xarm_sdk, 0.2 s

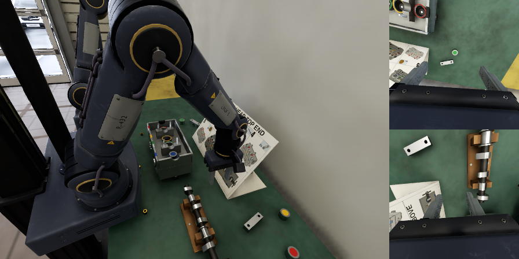R 403 -271 150, -1 0 -100, -99 14 1, 51. L 471 281 318, 0 0 -100, 0 100 0, 110. Base. Camera 122 -570 629, 41 71 -58, 88 -46 5
right.set_servo_cartesian([402.7, -271.1, 149.9, 179.7, 0.1, -97.8])
right.set_gripper_position(391)
left.set_servo_cartesian([470.5, 280.6, 318.0, 180.0, -0.1, 180.0])
left.set_gripper_position(850)
base.move(0.0, 0.0, 0.0)

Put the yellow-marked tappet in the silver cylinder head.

right.set_servo_cartesian([438.9, -304.2, 138.2, 180.0, -0.1, -97.9])
left.set_servo_cartesian([470.6, 280.2, 318.1, 179.9, -0.1, 180.0])
base.move(0.1, 0.0, 0.0)
